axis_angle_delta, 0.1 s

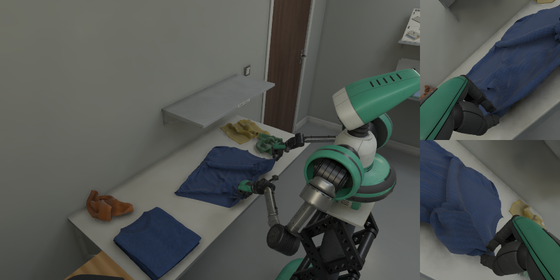R 473 -286 90, 13 -1 -99, 99 -1 13, 0, tips 15 36 125, 17 51 126, 6 45 63, -10 43 56, -22 42 51. L 442 98 80, 23 -4 -97, -96 14 -23, 0, tips 15 -36 125, 17 -51 126, 7 -45 63, -10 -43 56, -22 -42 51. Base. Camera -194 1116 1170, 55 -65 -53, -77 -64 -2

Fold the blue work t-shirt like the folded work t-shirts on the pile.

right position: 0.8 0.0 2.1; rotation: 0.00 -0.66 0.76 2.7; thumb: 0.3 2.6 -1.1; index: 0.5 -2.4 -1.2; middle: 0.0 0.0 0.0; ring: 0.0 0.0 0.0; little: 0.0 0.0 0.0
left position: 1.3 3.4 2.6; rotation: 0.52 -0.56 -0.64 0.4; thumb: 0.3 -2.8 -1.1; index: 0.5 2.5 -1.1; middle: 0.0 0.0 0.0; ring: 0.0 0.0 0.0; little: 0.1 0.1 0.1
base: 0.0 0.0 0.0
